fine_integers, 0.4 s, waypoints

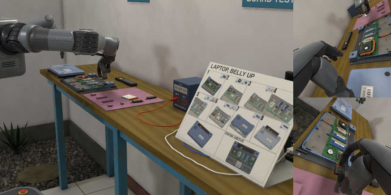R 512 -148 66, -2 4 -100, 39 92 3, 12, tips 17 26 108, 26 64 109, 6 45 65, -13 42 58. L 590 319 124, 11 -24 -97, -38 89 -26, 96, tips 17 13 122, 29 -106 123, 6 -107 125, -18 -107 121. Base. Camera -518 -1682 490, 63 73 -27, 76 -65 0
51182,-14772,6574,-6241,-30491,-558,1201,1683,2618,10791,2554,6447,10923,560,4491,6531,-1346,4219,5843,58999,31874,12354,-6153,29917,-3942,9600,1694,1267,12195,2906,-10599,12348,560,-10692,12459,-1799,-10700,12100,0,0,0

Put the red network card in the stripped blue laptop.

54551,-8089,4089,-6603,-30446,-868,0,1741,2868,10652,2554,6027,10766,560,4448,6554,-1335,4223,5834,58993,31932,12372,-6152,29919,-3962,9600,1694,1267,12195,2906,-10599,12348,560,-10692,12459,-1799,-10700,12100,2,-1,1
